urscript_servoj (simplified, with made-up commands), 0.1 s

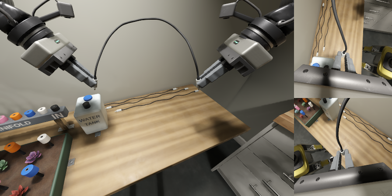R joints 119 64 -93 116 -57 75 -20, 383 -160 284, 14 51 -85, 96 -27 0, 12. L joints 119 64 -92 116 -57 76 -20, 383 162 285, 14 -51 -85, -96 -26 0, 12. Torso joints 414. Base. Head 0 40. Camera 125 0 437, 77 0 -64, 0 -100 0
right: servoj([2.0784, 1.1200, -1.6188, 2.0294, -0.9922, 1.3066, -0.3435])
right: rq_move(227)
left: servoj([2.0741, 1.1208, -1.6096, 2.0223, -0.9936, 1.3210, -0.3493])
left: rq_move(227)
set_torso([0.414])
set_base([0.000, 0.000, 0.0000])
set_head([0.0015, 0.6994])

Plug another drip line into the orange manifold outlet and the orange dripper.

right: servoj([2.0790, 1.1184, -1.6187, 2.0297, -0.9926, 1.3063, -0.3421])
right: rq_move(255)
left: servoj([2.0740, 1.1228, -1.6095, 2.0225, -0.9932, 1.3211, -0.3509])
left: rq_move(255)
set_base([0.000, 0.000, 0.0335])
set_head([0.0030, 0.6997])
